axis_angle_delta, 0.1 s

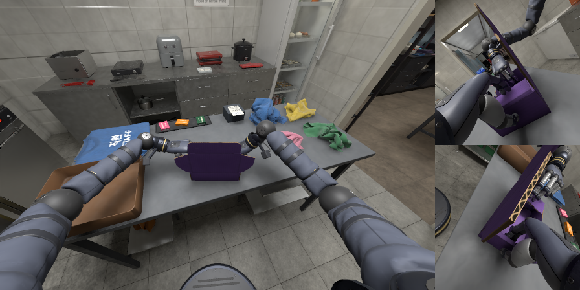R 550 -127 871, 2 -8 -100, 6 100 -7, 5, tips 16 37 123, 23 57 125, 6 57 123, -10 43 54, -22 42 50. L 563 69 904, -3 -53 -85, 6 85 -53, 52, tips 15 -14 125, 24 -81 125, 6 -80 125, -10 -40 66, -22 -39 60. Base. Camera 130 -4 1419, 72 -5 -70, -7 -100 0

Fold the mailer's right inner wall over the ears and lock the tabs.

right position: 0.0 -0.2 -0.8; rotation: 0.26 0.92 -0.30 1.3; gripper: 0.0; thumb: 0.3 1.6 -0.6; index: -0.1 -0.7 -0.2; middle: 0.0 -0.2 -0.1; ring: 0.0 0.0 0.2; little: 0.1 0.0 0.0
left position: 0.1 0.0 -0.1; rotation: 0.98 0.20 -0.06 0.3; gripper: 5.2; thumb: 0.0 0.0 0.0; index: 0.0 0.1 0.0; middle: 0.0 0.0 0.0; ring: 0.0 0.0 0.1; little: 0.0 0.0 0.0
base: 0.0 0.0 0.0
